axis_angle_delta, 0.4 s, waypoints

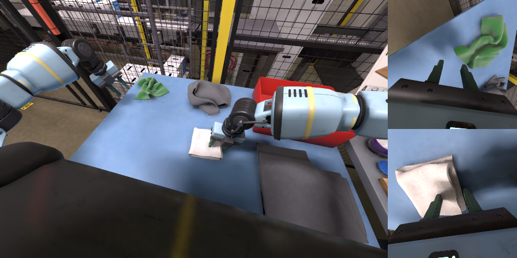R 457 -15 21, -3 21 -98, 10 -97 -21, 51. L 609 490 93, 25 -20 -95, 73 -61 32, 42. Base. Head 14 54. Camera 184 18 500, 56 14 -81, 25 -97 0

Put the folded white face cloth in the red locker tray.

right position: -0.1 0.3 -0.1; rotation: 0.99 -0.11 0.02 0.9; gripper: 3.7
left position: 0.0 0.0 0.0; gripper: 4.1
base: 0.0 0.0 0.0
